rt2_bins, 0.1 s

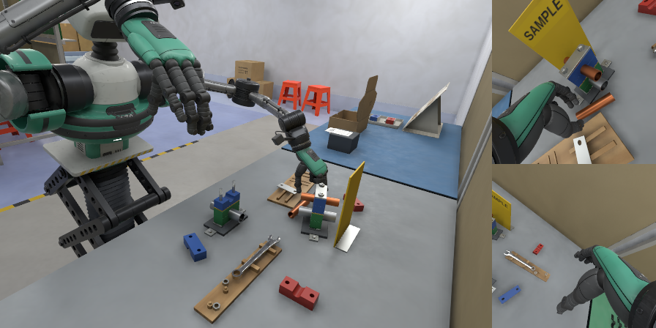R 556 -175 360, 0 0 -100, 100 0 0, 96, tips 15 -12 123, 21 106 124, 4 106 125, -13 107 122, -28 104 102. L 621 268 49, -9 0 -100, -100 3 9, 32, tips 15 -23 124, 23 -70 125, 7 -71 125, -10 -40 66, -22 -39 60. Base. Camera 889 -473 483, -51 76 -42, 81 58 6

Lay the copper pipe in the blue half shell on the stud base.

0 128 128 128 128 128 128 0 128 128 128 128 128 128 128 128 128 128 128 128 128 128 128 128 128 124 128 128 128 171 128 128 128 128 128 128 128 128 128 128 128 128 128 128 128 128 128 128
